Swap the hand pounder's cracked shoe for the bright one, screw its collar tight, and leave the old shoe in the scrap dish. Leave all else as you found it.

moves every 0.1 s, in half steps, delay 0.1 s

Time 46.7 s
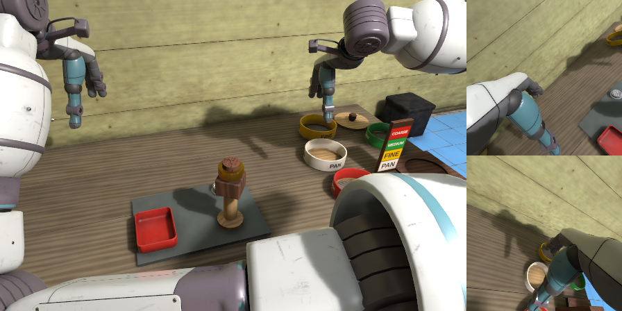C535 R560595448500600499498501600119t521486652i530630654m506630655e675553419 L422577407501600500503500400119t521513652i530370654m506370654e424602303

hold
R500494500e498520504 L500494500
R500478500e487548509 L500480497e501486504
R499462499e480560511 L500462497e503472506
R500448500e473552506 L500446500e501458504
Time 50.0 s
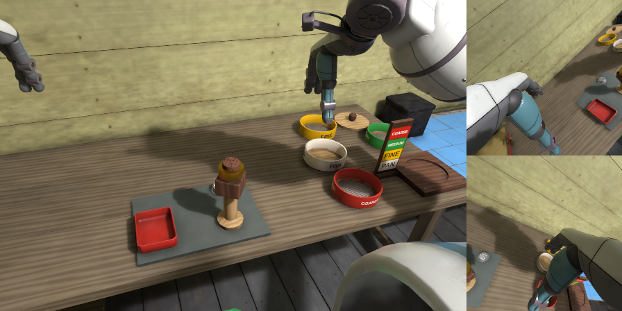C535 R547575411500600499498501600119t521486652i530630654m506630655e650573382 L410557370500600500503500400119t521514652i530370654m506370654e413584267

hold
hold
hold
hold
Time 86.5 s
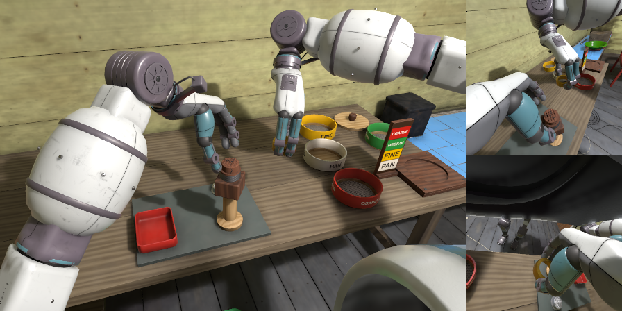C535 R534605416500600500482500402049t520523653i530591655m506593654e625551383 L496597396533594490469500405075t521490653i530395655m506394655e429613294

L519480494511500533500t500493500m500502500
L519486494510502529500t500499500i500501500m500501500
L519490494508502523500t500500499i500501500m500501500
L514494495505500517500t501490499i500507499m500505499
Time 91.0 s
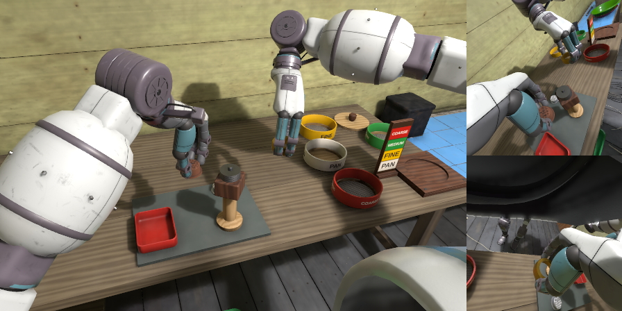C535 R534605416500600500482500402049t520523653i530591655m505592654e625551383 L477601388501600500468501405029t521466653i531417654m506416654e421605278

L417564478
L424570480
L434572482
L450570487500500503500
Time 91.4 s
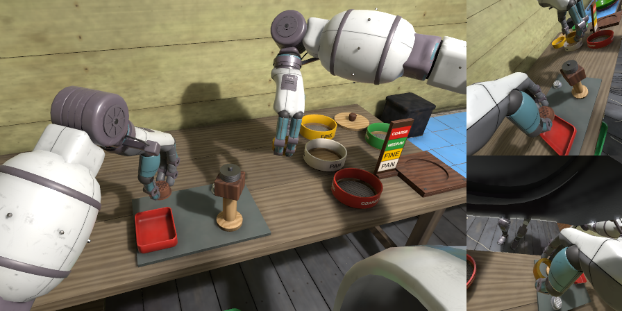C535 R534605416500600500482500402049t520523653i530591655m505592654e625551383 L460614384501600500469500405029t521466653i531417654m506416654e424614264

L468564492
L485550495
L496534498
L501516499
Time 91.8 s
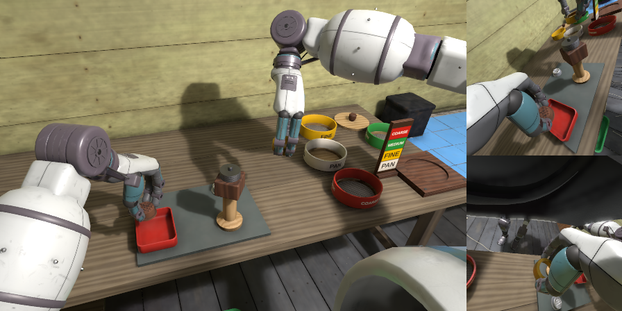C535 R534605416500600500482500402049t520523653i530591655m505592654e625551383 L453627382500600500469500405029t521466653i531417654m506416654e428621257

hold
hold
L500498500
hold
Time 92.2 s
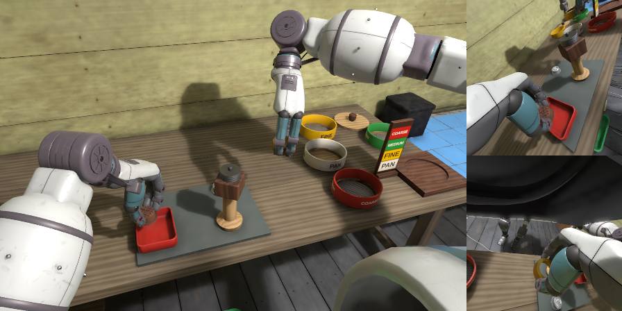C535 R534605416500600500482500402049t520523653i530591655m505592654e625551383 L453630382500600500469500405029t521466653i531417654m506416654e429622256

L501504499
L504514499t505471490m501510496
L507530499
L509542497
L506546497
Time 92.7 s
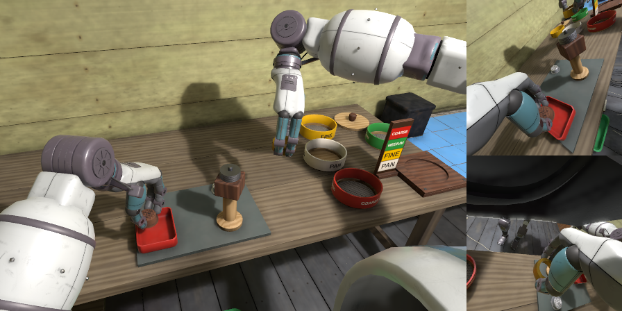C535 R534605416500600500482500402049t520523653i530591655m505592654e625551383 L453633382500600500469500405029t522466653i531417655m506417654e430623255

L503542497e519524488
L501532499
L501524499
L500516500t501484496i499512497m500506498
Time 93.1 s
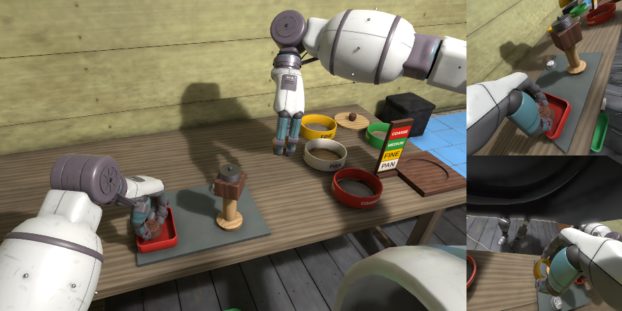C535 R534605416500600500482500402049t520523653i530591655m505592654e625551383 L454641381500600500469500405029t523466653i531417655m506417654e433627253

L500508500t500499500i500501500m500501500
Lt500501500i500499500m500499500
hold
Lt500500499i500499500m500499500
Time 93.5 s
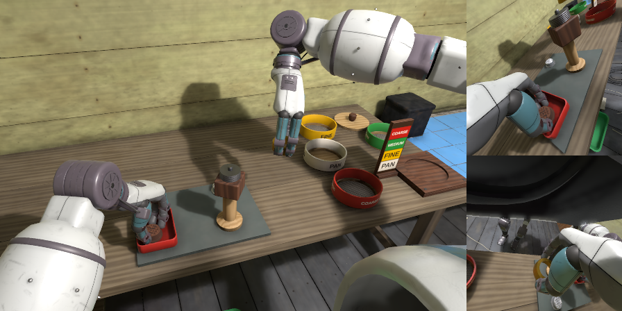C535 R534605416500600500482500402049t520523653i530591655m505592654e625551383 L454644381500600500469500405032t522468653i531416655m506416654e434628252

Li500499500m500499500
Lt500503500i500496500m500495500
Lt500505501i499495500m500494500
Rt503531492 Li499497500m500496500
Lt499502500m500499500
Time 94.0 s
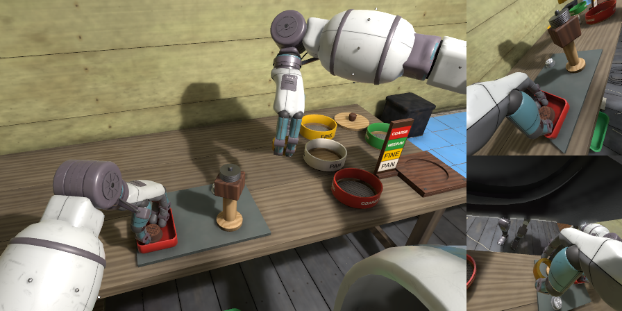C535 R534605416500600500482500402049t520523653i530591655m505592654e625551383 L454643381500600500469500405039t522471653i531412655m506411654e434628252

Lm500501500
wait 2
L500484500
L501468501500502500500t500502500i500498499m500498500
L505448509500504500500t500506500i500495499m500495500
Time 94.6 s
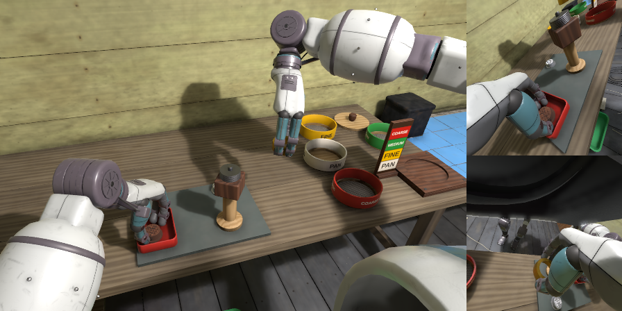C535 R534605416500600500482500402049t520523653i530591655m505592654e625551383 L454641381500600500469500405042t521473653i530411655m506410654e433628252

L516446518500506500500t500509500i500491500m500492500
L537460540500514500500
L558482563500524500500m500496500e486480582
L569498578499528499500e496488599
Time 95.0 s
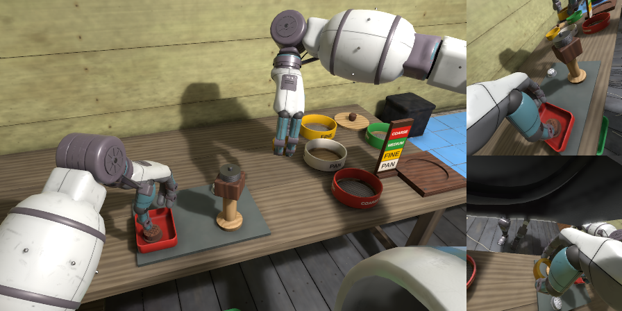C535 R534605416500600500482500402049t520523653i530591655m505592654e625551383 L461632389499600500459500409059t521482653i530402655m506402654e428621264

L573502582500530497500e510498605
L572502583501530499500e522506606
L573502582501530499500e533514609
L573504579501528499500
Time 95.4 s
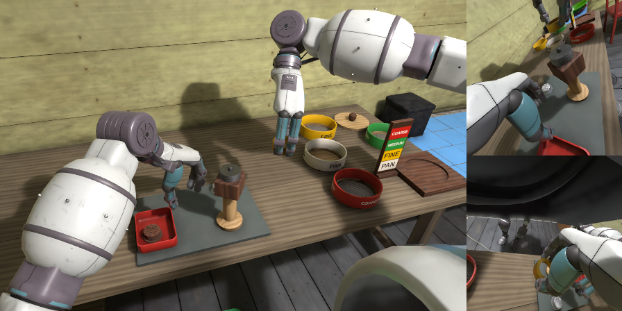C535 R534605416500600500482500402049t520523653i530591655m505592654e625551383 L474632403500600499443499418060t521482653i530402655m506402654e430621280

L571504576501528499500
L561502566501524499500
L549500556501520499500
L535500538501514499500
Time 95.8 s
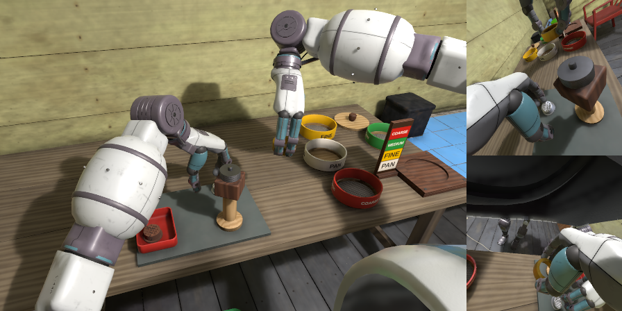C535 R534605416500600500482500402049t520523653i530591655m505592654e625551383 L487633418500600499429500429060t521482653i530402655m506402654e438623301

L523500525501510501500
L511500512
hold
L500500500501500499500
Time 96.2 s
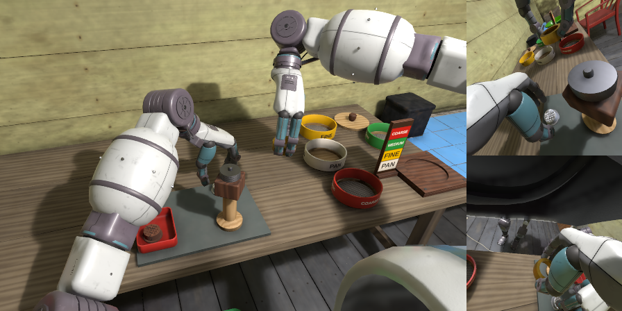C535 R534605416500600500482500402049t520523653i530591655m505592654e625551383 L492633422499600500425499434060t521482653i530402655m506402654e442623309

hold
hold
L503514503t500495500i500504500m500503500
L507530507i500505500m500505500
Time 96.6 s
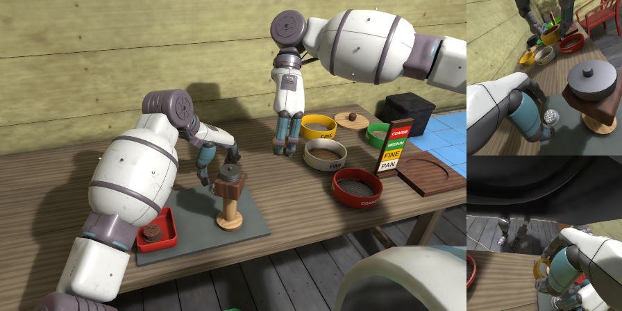C535 R534605416500600500482500402049t520523653i530591655m505592654e625551383 L492633422500600500425500434060t521482653i530402655m506402654e442624308

L507542507i500505500
L505542506t500496500m500501500
L503540503t501488499i500507499m500503500
L501532499t500501500i500501500m500500501
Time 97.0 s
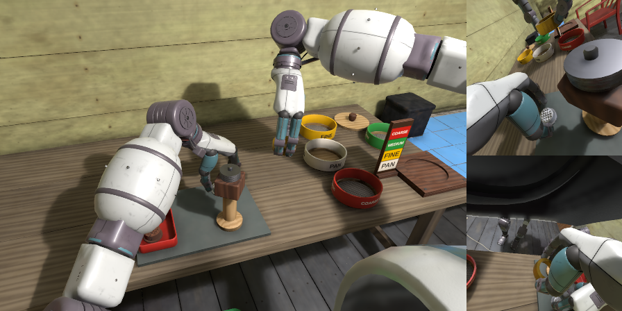C535 R534605416500600500482500402049t520523653i530591655m505592654e625551383 L493641424500600500425500434049t521476653i530407655m506406654e444626308

L499518499t500502500i500499500m500501500
L500506500
Rt504531493m501488496
Lt500499500i500502500m500502500
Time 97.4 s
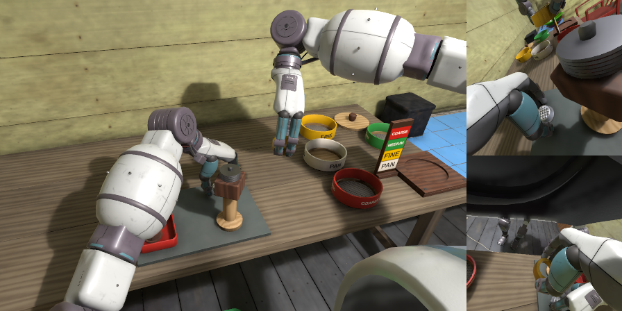C535 R534605416500600500482500402049t520523653i530591655m505592654e625551383 L493644424500600500425500434048t521476653i530408655m506407654e445628306

Lt500495500i500506500m500505500
Lt500492500i500509500m500509500
Lt500490500i500511500m500510500
Lt500491500i500505500m500505500
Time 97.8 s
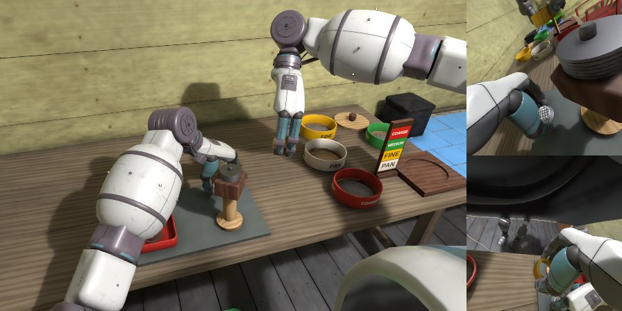C535 R534605416500600500482500402049t521522653i530591655m506592654e625551383 L493644424500600500425500434036t522470653i530414655m506414654e445628306

Lt500502500i500501500m500501500
Lt501491498i500507498m500503499
Lt502479494i499515495m500507497
Lt503470490i499520493m500510496
hold
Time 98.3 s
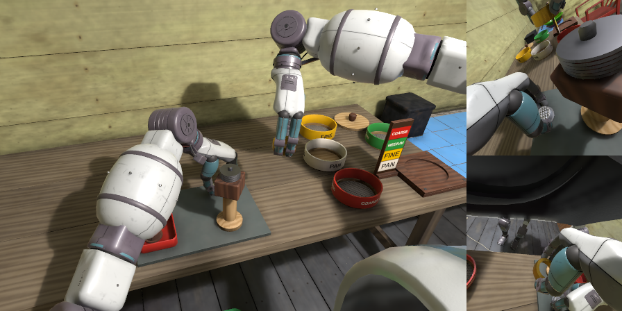C535 R534605416500600500482500402049t521522653i530591655m506592654e625551383 L493644424500600500425500434030t522468653i530418654m505417654e445628306

Lt503470491i500521494m501510497
hold
hold
Rt502532493
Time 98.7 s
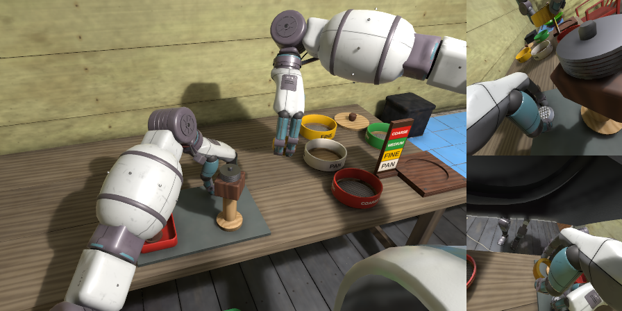C535 R534605416500600500482500402049t521522653i530591655m506592654e625551383 L493644424500600500425500434029t522467653i531418655m506418654e445628306

L501492499
L501476499500498500500
L499452493500494500500
L498432486500490500500
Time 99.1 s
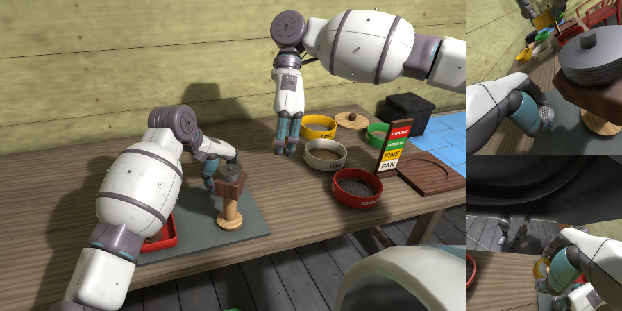C535 R534605416500600500482500402049t521522653i530591655m506592654e625551383 L493641424500600500426500433029t522467653i531418655m506417654e444627307

L495414474500484500500
L493400469500478500500
L492390461500474500500
L493390460500472500500e477468499
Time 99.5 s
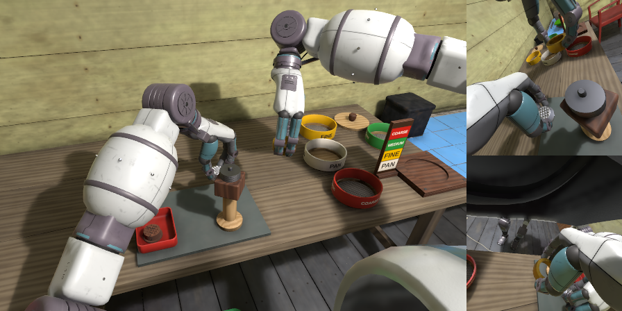C535 R534605416500600500482500402049t521522653i530591655m506592654e625551383 L492624418500600500434500425029t522467653i531418655m506417654e440622306

L496390457500470500500
L500392456499470499500
L510400447499470499500
Rt501532492 L525418436500470500500
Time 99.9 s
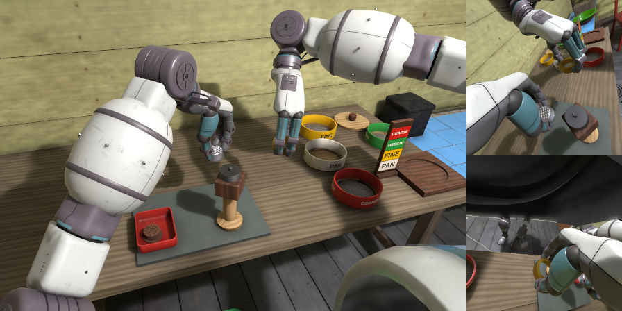C535 R534605416500600500482500402049t521522653i530591655m506592654e625551383 L491602410500600500452501413029t522467653i531418655m506417654e435616306

L538446432499472501500
L548480437499476501500
L539508453497484500500
L524524473499492499500e505520485
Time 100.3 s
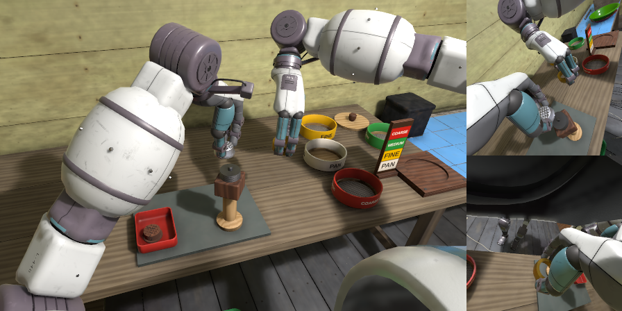C535 R534605416500600500482500402049t520522653i530591655m506592654e625551383 L499594396500600501469500405029t522467653i531418655m506417654e433612305

L509522489
hold
hold
hold
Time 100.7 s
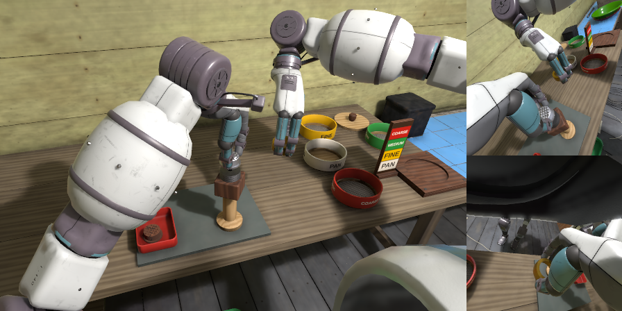C535 R534605416500600500482500402049t520522653i530591655m506592654e625551383 L500597394500600500471500404029t522467653i531418655m506417654e433615302

hold
L500506500504500502500
L500512500507500502500
L500518500
L500518500503500500500
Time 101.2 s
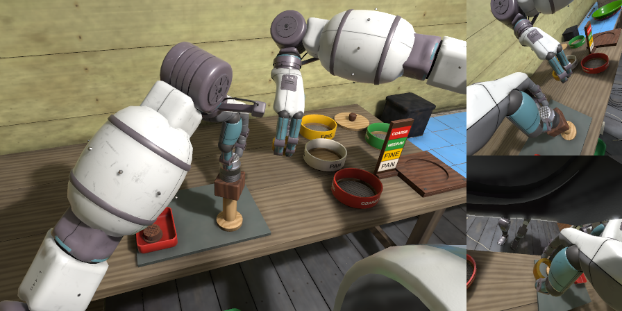C535 R534605416500600500482500402049t520522653i530591655m506592654e625551383 L500599394500600503471503404029t522467653i531418655m506417654e433615301

L500518500
L500516500
hold
hold
